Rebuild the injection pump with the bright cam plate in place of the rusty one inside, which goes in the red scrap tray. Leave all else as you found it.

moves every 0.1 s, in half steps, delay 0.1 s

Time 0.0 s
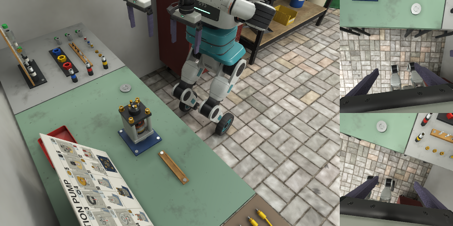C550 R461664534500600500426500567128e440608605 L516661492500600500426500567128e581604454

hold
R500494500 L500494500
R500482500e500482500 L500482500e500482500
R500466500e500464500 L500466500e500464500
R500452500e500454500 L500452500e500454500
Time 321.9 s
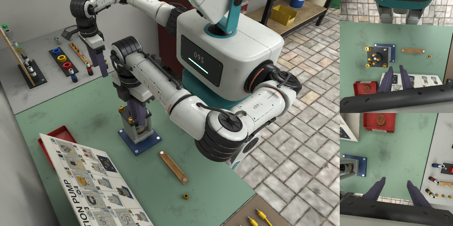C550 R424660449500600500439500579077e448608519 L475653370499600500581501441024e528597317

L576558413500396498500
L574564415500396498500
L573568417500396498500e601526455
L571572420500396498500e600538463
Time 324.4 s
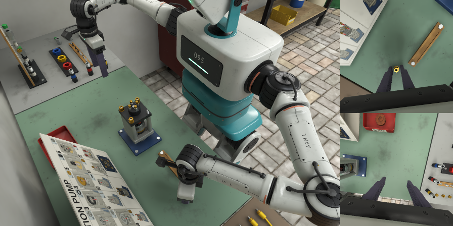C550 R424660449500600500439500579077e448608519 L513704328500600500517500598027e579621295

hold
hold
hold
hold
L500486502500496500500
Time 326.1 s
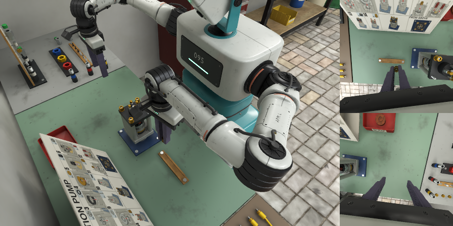C550 R424660449500600500439500579077e448608519 L493663365501600499420501560014e541598308

L449452596502432502500e433450578
L452468589502440500500e442464575
L460490573502450500500e456478563
L473514549502464502500
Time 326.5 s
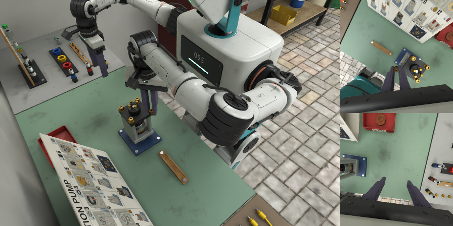C550 R424660449500600500439500579077e448608519 L482653385501600499401501515014e525587325

L487532523500478502500
L495530505
L498514500502498500500
hold
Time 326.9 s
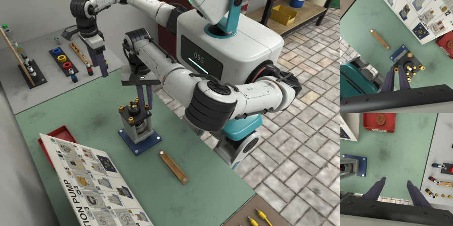C550 R424660449500600500439500579077e448608519 L478658392500600499400500496014e520587331

hold
hold
L502500500
L502502500
L500506500
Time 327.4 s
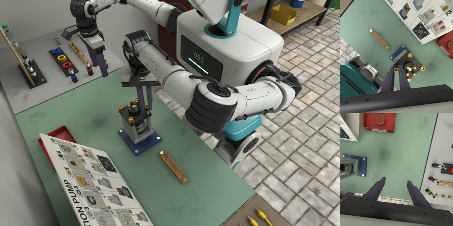C550 R424660449500600500439500579077e448608519 L478658392500600500400500496014e521588330

L500510500
L500510500
L500510500
L500510500
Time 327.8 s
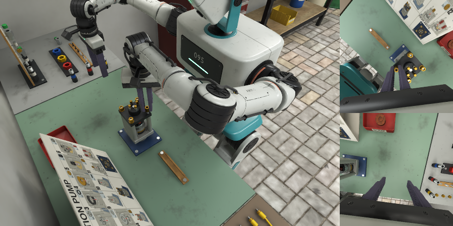C550 R424660449500600500439500579077e448608519 L478660392500600500400500496014e520589330

L500512500
L502508500
L500500500
hold
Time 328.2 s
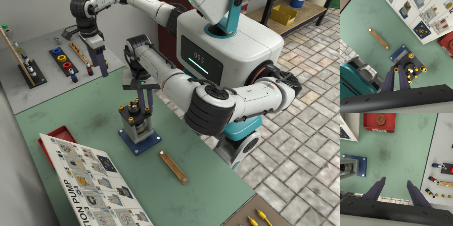C550 R424660449500600500439500579077e448608519 L478662392500600500400500496014e520589330

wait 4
L500500500500548500500
L500502500500596500500
L500502500500614500500
L500502500500616500500e495522495
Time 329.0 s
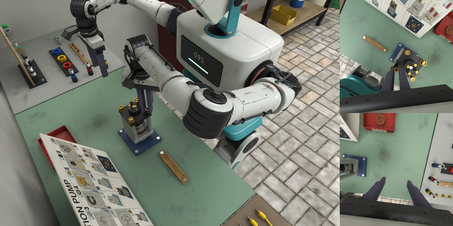C550 R424660449500600500439500579077e448608519 L478662392500600500405500531014e519592329

L500502500500616500500
L502502500500616500500
L502502500500616500500
L502502498500616500500e497520496
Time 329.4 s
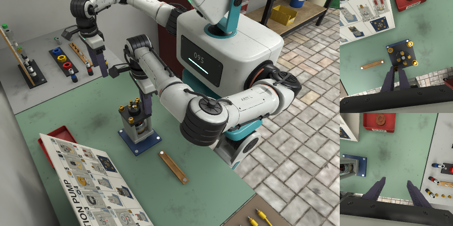C550 R424661449500600500439500579077e448608519 L478662392500600500462500593014e518598328

L502502498500616500500
L502502498500616500500
L502502498500616500500e496520497
L502504498500616500500
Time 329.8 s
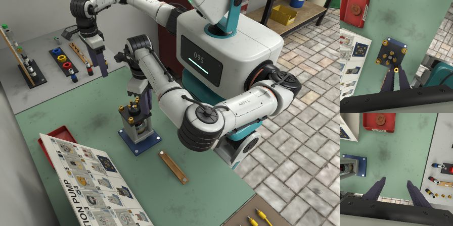C550 R424660449500600500439500579077e448608519 L478662392500600500546500589014e516602328

L500504498500616500500
L500504498500616500500e498516498
L500504498500616500500
L500504498500618500500
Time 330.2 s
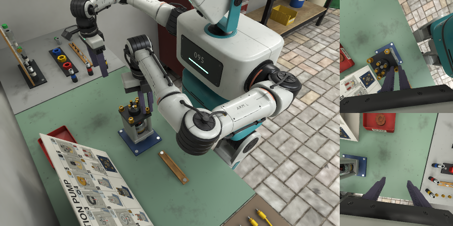C550 R424660449500600500439500579077e448608519 L478662393500600500598500522014e516606328

L500504498500616500500
L500504498500616500500e498508502
L500504498500616500500e504482499
L500504498500616500500
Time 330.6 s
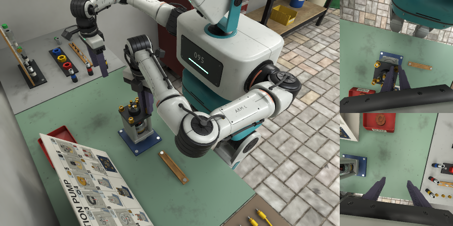C550 R424660449500600500439500579077e448608519 L478662393500600500579500439014e515609328

L498504498500616500500e500500500
L498502498500616500500
L498502498500616502500
L498502498500608500500
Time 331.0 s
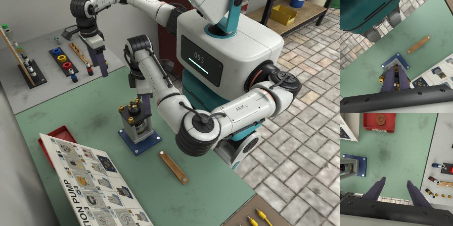C550 R424660449500600500439500579077e448608519 L479662392500600500504500400014e515608328

L498502498500568500500
hold
L498502500500504500500
hold
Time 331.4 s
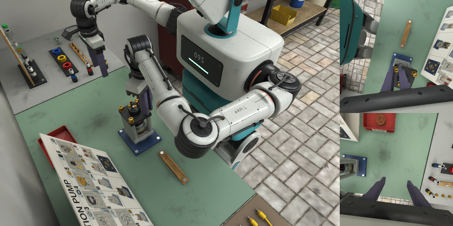C550 R424660449500600500439500579077e448608519 L479662392500600500454500411014e515610328

hold
L500502500500500500510
L500502500500500500509
hold
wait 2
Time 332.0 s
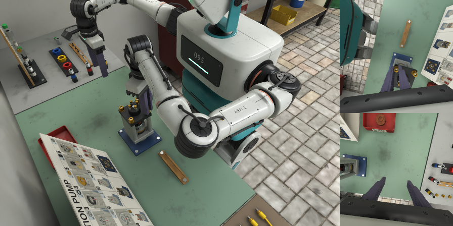C550 R424660449500600500439500579077e448608519 L479662392500600500453500412014e515610328

hold
L500500500500490500500e504486497
L500500500500450500500e508462497
L500500500500408500500
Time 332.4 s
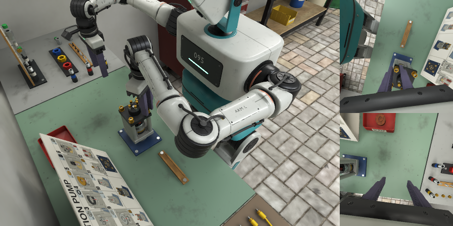C550 R424661449500600500439500579077e448608519 L478662392500600500460500408023e515609328

L500500500500388502500e506474499
L500500500500384500500
L498498500500384500500
L498500500500384500500e506480499
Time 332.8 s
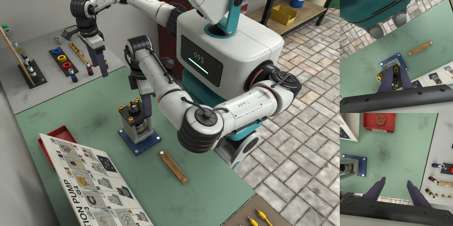C550 R424660449500600500439500579077e448608519 L478662392500600500540500408023e516603328

L500500500500384500500
L500498500500384500500
L502500500500384500500e508474501
L500500500500384500500
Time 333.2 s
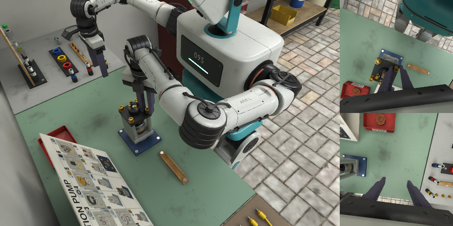C550 R424660449500600500439500579077e448608519 L478662392500600500596500472023e517599328

L500500500500384500500e504488501
L500500500500384500500
L500500500500384500500
L500500500500384500500
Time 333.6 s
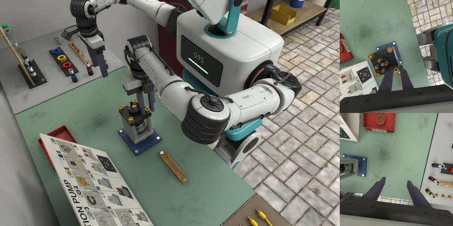C550 R424660449500600500439500579077e448608519 L478662392500600500583500555023e518595329

L500500500500384500500e507472507
L500500500500384500500
L500498500500384500500
L500498500502384500500e509472507
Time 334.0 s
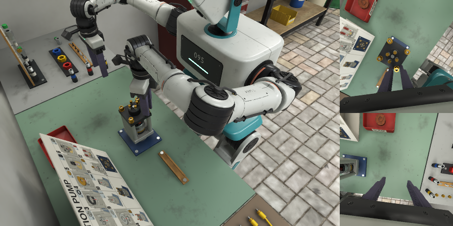C550 R424660449500600500439500579077e448608519 L478662392500600500511500599023e520590330

L500500500502384500500
L500500500500384500500e511468511
L500500500500384500500
L500498500500384500500e512464516
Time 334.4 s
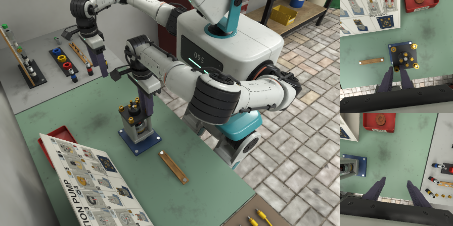C550 R424661449500600500439500579077e448608519 L478662392500600500431500572023e522583332

L502500500500384500500
L500500500500392500500e517456526
L500500500502432500500
hold
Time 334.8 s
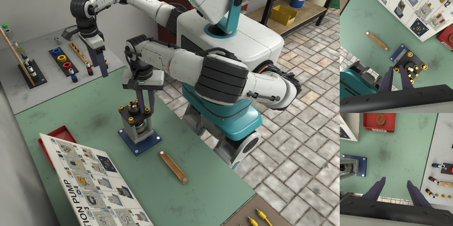C550 R424661449500600500439500579077e448608519 L478662392500600500400500500023e525575336

L500500500500496500500
hold
hold
L500500500500502500477
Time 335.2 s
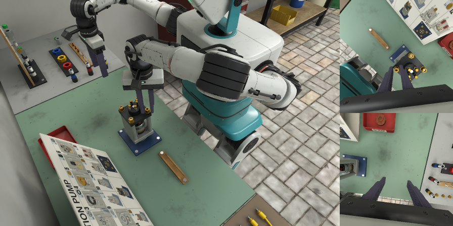C550 R424660449500600500439500579077e448608519 L478662392500600500400500495023e525574337

hold
hold
hold
hold
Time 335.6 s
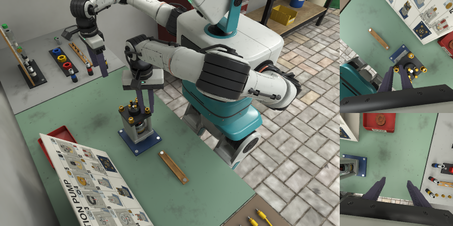C550 R424660449500600500439500579077e448608519 L478662392500600500400500496014e525574337

hold
L500500500500508500500
L500500500500548500500
L500500500500592500500e490526483
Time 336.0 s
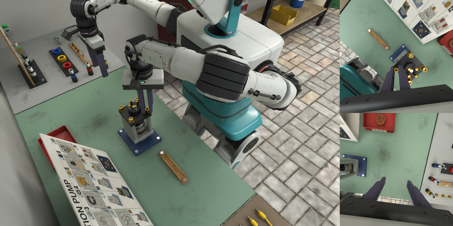C550 R424660449500600500439500579077e448608519 L478662392500600500400500503014e525574337

L500500500500612500500
L500500500500616500500
L502500500500616500500e490532485
L502500500500616500500
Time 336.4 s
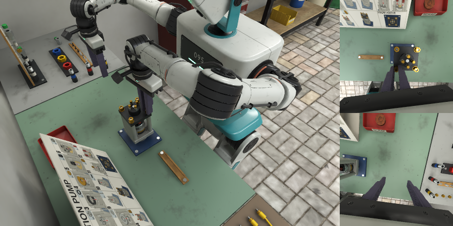C550 R424661449500600500439500579077e448608519 L478662392500600500435500576014e523581333

L502500500500616500500
L502500498500616500500e491528491
L502500498500616500500
L502500498500616500500
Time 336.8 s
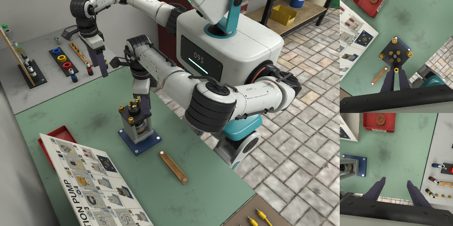C550 R424661449500600500439500579077e448608519 L478662392500600500516500599014e520588330

L502500498500616500500e493524495
L502500498500616500500
L502500498500616500500
L501500496500616500500e494520497
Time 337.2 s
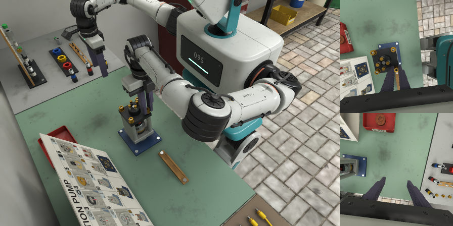C550 R424661449500600500439500579077e448608519 L478662393500600500586500551014e519594329

L501500496500616500500
L501500496500616500500
L501500496500616500500
L501500496500616502500e496516499
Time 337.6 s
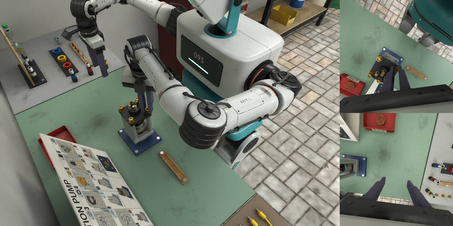C550 R424660449500600500439500579077e448608519 L478662393500600501594500467014e517599328

L500500498500616502500
L498500498500616500500
L498500498500616500500e496516499
L498500498500616502500
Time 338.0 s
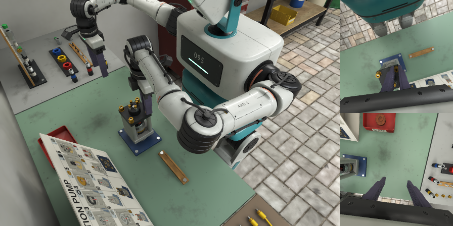C550 R424660449500600500439500579077e448608519 L479662392501600500536500407014e516604328

L498500498500616502500
L498500498500608502500
L498500498500568502500
hold
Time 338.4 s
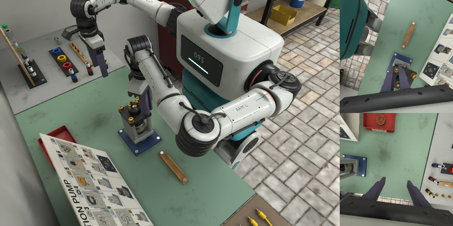C550 R424660449500600500439500579077e448608519 L479662392500600500457500410014e515607328

hold
L498500500500500500500
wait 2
L498500500500498500510
L498500500500498500509e502488500
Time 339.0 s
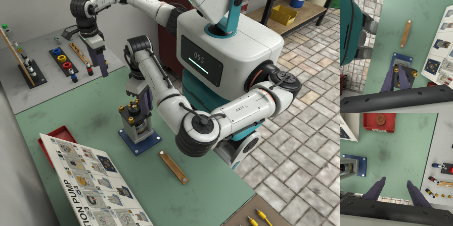C550 R424660449500600500439500579077e448608519 L479662392500600500453500412014e515608328

Le502488500
hold
L502500500500492500500
L502500500500452502500
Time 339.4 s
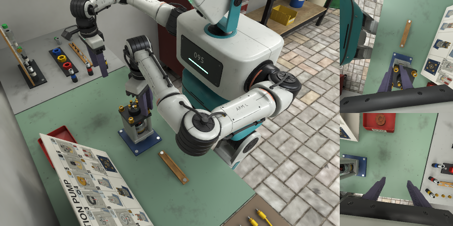C550 R424660449500600500439500579077e448608519 L478662392500600500454500411023e515607328

L500500500500408500500
L500500500500388500500
L500500500500384500500e504482501
L500500500500384500500
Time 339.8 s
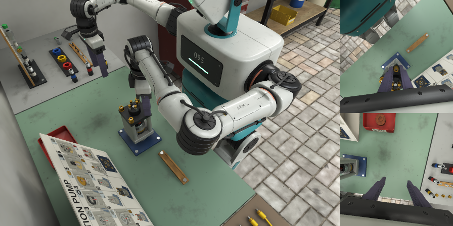C550 R424661449500600500439500579077e448608519 L478662392500600500519500402023e516605328

L500500500500384500500
L500500500500384500500e506476501
L500500500500384500500
L500498500500382500500
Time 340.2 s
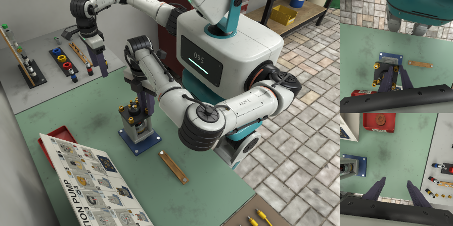C550 R424660449500600500439500579077e448608519 L478662392500600500587500451023e517601328

L500500500500382500500
L500500500500384500500e506476503
L500500500500384500500
L500500500500384500500e507472505
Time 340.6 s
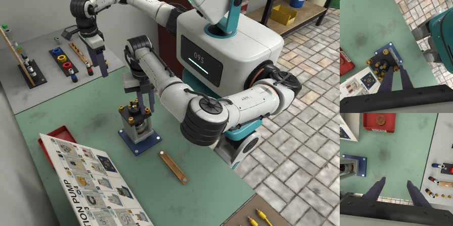C550 R424660449500600500439500579077e448608519 L478662392500600500593500536023e518596328

L500500500500384500500
L500498500502384500500
L500500500500384500500e509472505
L500500500500384500500
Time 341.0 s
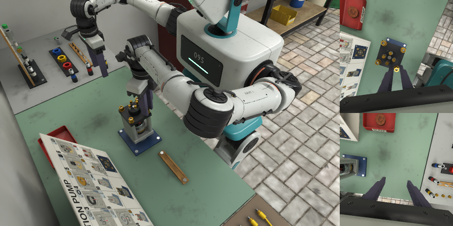C550 R424661449500600500439500579077e448608519 L478662392500600500532500595023e520591329

L500500502500384500500
L500500500502384500500e511470509
L500500500500384500500
L500498500500384500500
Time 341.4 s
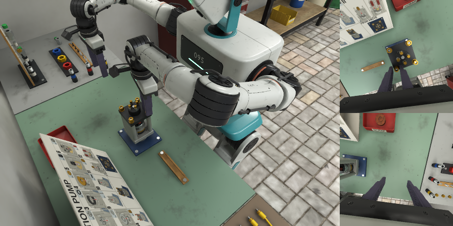C550 R424661449500600500439500579077e448608519 L478662392500600500448500585023e521584331

L500500500500384500500e512466516
L500500500500384500500
L500500500500392500500
L500500500502434500500e511478511
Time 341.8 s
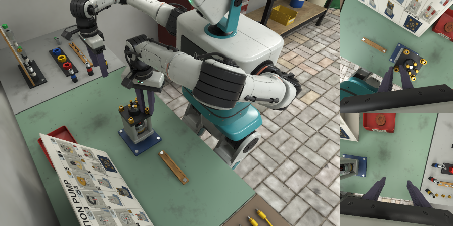C550 R424660449500600500439500579077e448608519 L478662392500600500401500516023e524577335

L500500500502476500500
hold
hold
L500500500500502500477
hold
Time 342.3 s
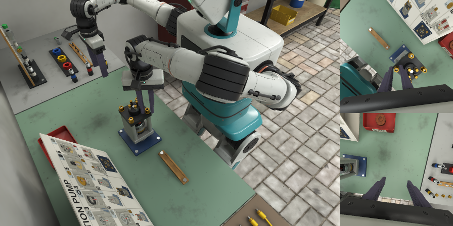C550 R424660449500600500439500579077e448608519 L478662392500600500400500495023e525574337

hold
hold
hold
hold
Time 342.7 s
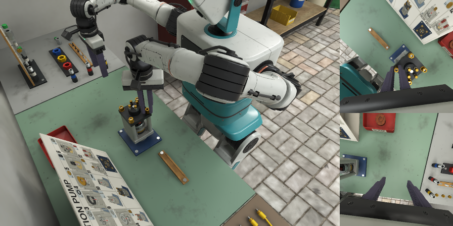C550 R424660449500600500439500579077e448608519 L478662392500600500400500496014e525574337

L500500500500508500500
L500500500500548500500
L500500500500592500500
L500500500500612500500e488532480
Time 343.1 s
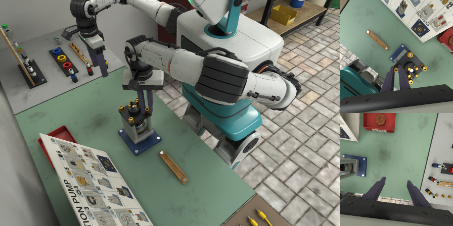C550 R424660449500600500439500579077e448608519 L478662392500600500401500511014e524576336

L500500500500616500500
L502500500500616500500
L502500500500616500500e492530487
L502500500500616500500
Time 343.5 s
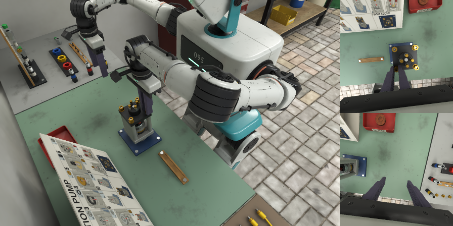C550 R424661449500600500439500579077e448608519 L478662392500600500443500582014e522584332

L502500500500616500500
L502500498500616500500e493526489
L502500498500616500500
L502500498500616500500
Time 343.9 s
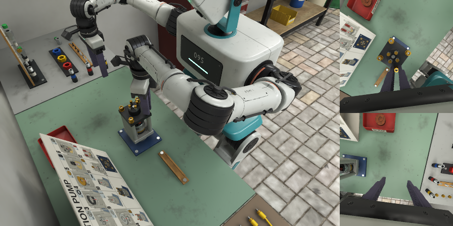C550 R424660449500600500439500579077e448608519 L478662392500600500527500596014e520590330

L502500498500616500500e495524493
L502500498500616500500
L500500498500616500500
L501500496500616500500e497520496
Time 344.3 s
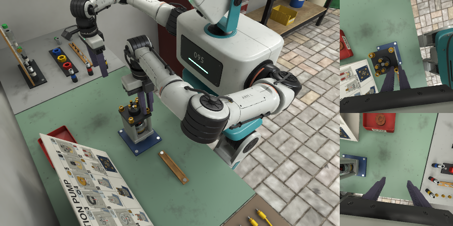C550 R424661449500600500439500579077e448608519 L478662393500600500591500542014e518596329

L501500496500616500500
L501500496500616500500
L501500496500616500500e496518497
L500500498500616500500
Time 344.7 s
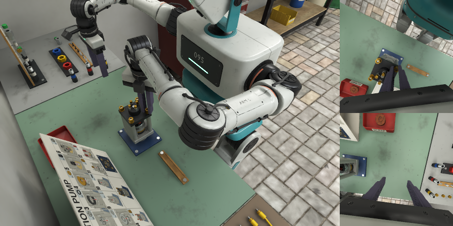C550 R424661449500600500439500579077e448608519 L478662393500600500590500457014e517601328

L498500498500616500500
L498500498500616500500e498514498
L498500498500616500500
L498500498500616500500
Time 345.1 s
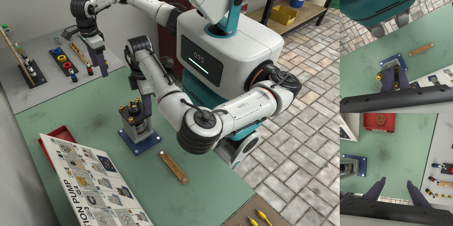C550 R424660449500600500439500579077e448608519 L479662392500600500525500403014e516605328

L498500498500608500500
L498500498500568500500
hold
hold
